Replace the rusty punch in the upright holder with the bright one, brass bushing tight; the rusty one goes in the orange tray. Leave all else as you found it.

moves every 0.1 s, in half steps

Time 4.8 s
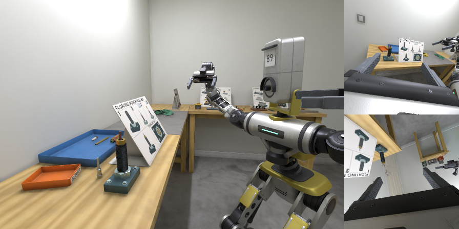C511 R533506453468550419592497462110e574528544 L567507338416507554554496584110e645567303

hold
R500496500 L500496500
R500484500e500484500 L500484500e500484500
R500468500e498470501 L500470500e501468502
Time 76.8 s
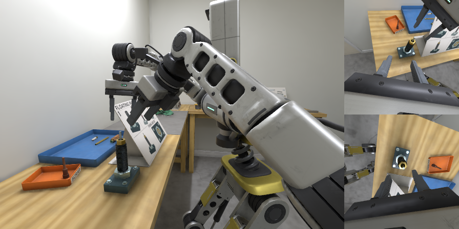C511 R457529386490599492406488469055e488480455 L477522353443573538556500583051e540525284

R529466527476500527503
R531472526477500525500
R530474525479500524500
R523482520483500517500
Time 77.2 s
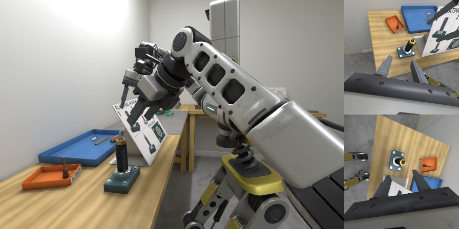C511 R464523392472593475410465473058e494472474 L477522354443573538556500583051e540525284

R515488514488500511500
R507494505494498505500
hold
R500500500
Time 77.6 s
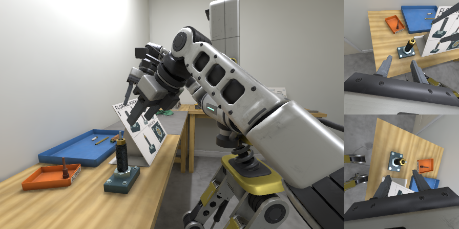C511 R465522393469590471412461473058e497471479 L477522353443573538555500583051e540525284

hold
hold
hold
hold
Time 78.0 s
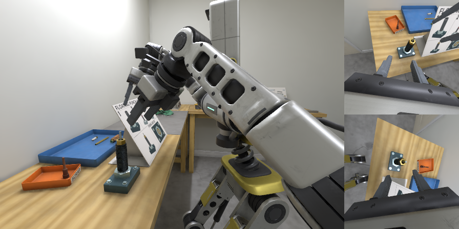C511 R465522393469591471412461473058e497471479 L477522353443573538555500583051e540525284

hold
hold
hold
hold
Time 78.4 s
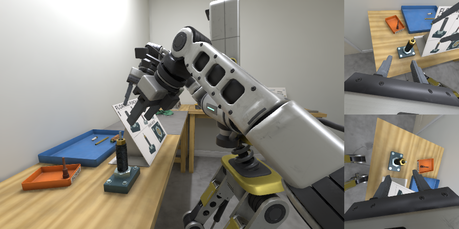C511 R465522393469591471412461473058e496471479 L477522353443573538555500583051e540525284

done
